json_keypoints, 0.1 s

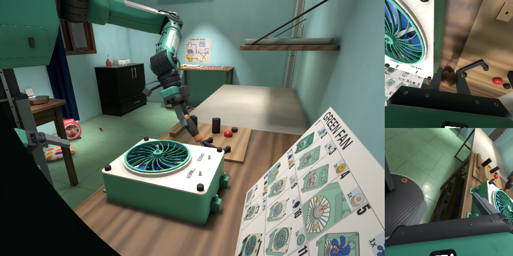R 268 -3 863, -13 81 -57, 60 52 61, 110. L 482 344 902, 44 -2 -90, -28 95 -16, 31. Base. Camera 894 -204 1153, -53 76 -37, 82 57 -1
{"right": {"points": [284.3, -100.3, 931.4, 229.5, -36.9, 823.7, 307.0, 31.2, 902.7]}, "left": {"points": [429.4, 346.7, 1010.2, 475.0, 368.4, 898.4, 489.1, 319.8, 906.5]}, "base": [0.0, 0.0, 0.000]}

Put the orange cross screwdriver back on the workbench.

{"right": {"points": [283.8, -100.4, 931.4, 228.9, -37.0, 823.7, 306.5, 31.1, 902.8]}, "left": {"points": [423.8, 343.4, 996.2, 462.6, 358.1, 881.6, 474.2, 318.4, 888.1]}, "base": [-0.1, 0.0, 0.000]}
